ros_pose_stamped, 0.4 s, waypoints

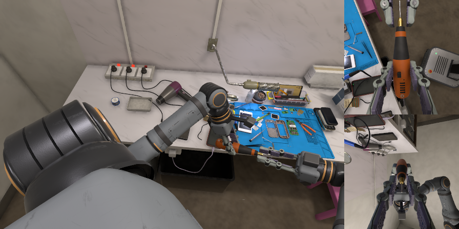R 514 85 228, -36 88 -29, -93 -38 1, 24. L 475 178 206, 19 -46 -87, -93 -38 0, 32. Camera 102 60 804, 39 48 -79, 78 -63 0
right_pose: {position: {x: 0.5138, y: 0.0850, z: 0.2279}, orientation: {x: -0.666, y: 0.450, z: 0.496, w: 0.329}}
right_gripper: {position: 0.0236}
left_pose: {position: {x: 0.4751, y: 0.1782, z: 0.2063}, orientation: {x: 0.802, y: -0.541, z: 0.212, w: 0.141}}
left_gripper: {position: 0.0319}

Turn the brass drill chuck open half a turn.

right_pose: {position: {x: 0.5135, y: 0.0851, z: 0.2279}, orientation: {x: -0.670, y: 0.452, z: 0.490, w: 0.327}}
right_gripper: {position: 0.0000}
left_pose: {position: {x: 0.4750, y: 0.1778, z: 0.2075}, orientation: {x: 0.802, y: -0.541, z: 0.212, w: 0.141}}
left_gripper: {position: 0.0000}
